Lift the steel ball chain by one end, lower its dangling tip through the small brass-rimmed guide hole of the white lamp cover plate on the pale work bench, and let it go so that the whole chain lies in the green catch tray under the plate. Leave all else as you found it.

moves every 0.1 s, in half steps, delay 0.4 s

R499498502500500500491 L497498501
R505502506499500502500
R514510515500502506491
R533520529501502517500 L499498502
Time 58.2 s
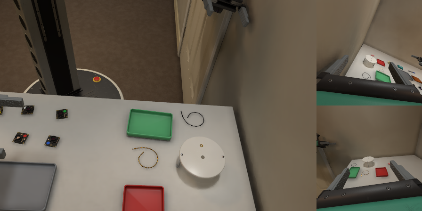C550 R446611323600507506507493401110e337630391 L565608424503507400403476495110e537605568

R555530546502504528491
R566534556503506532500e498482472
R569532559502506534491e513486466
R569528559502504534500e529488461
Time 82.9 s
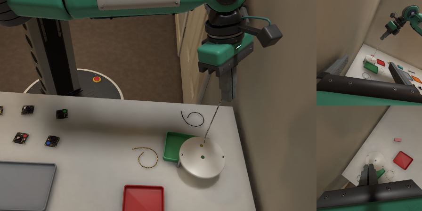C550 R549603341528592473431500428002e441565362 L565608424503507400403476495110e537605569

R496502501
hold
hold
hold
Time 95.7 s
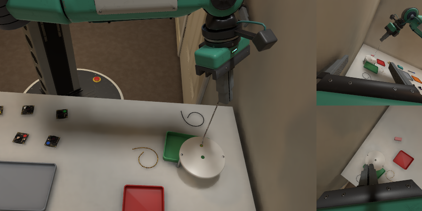C550 R548605342528592473431500428002e440567361 L565608424503507400403476495110e537605569

R497506501
R496506501
R496508501
R498510499
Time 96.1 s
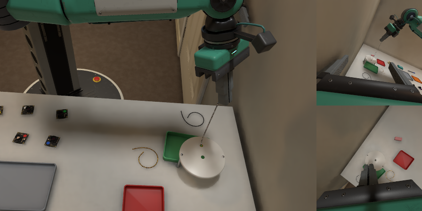C550 R548606341528592473431500428002e440567362 L565608424503507400403476495110e537605569

R501510498
R499510497
hold
R496500501
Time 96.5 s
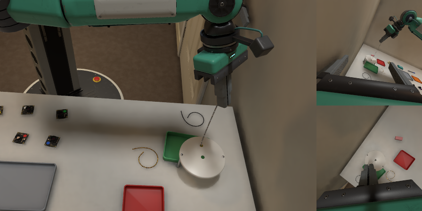C550 R548608341528592473431500428002e440568362 L565608424503507400403476495110e537605569

hold
hold
hold
R498506499
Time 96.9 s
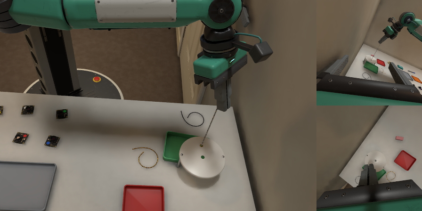C550 R548610341528592473431500428002e440569362 L565608424503507400403476495110e537605569

R496518499
R496538499
R496554499
R498560499
R498560499
R497560501
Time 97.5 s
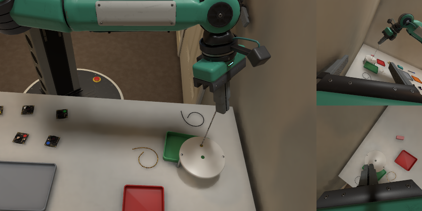C550 R548613341528592473431500428002e440570362 L565608424503507400403476495110e537605569

R496560501
R497556501
R498550499
R497540501
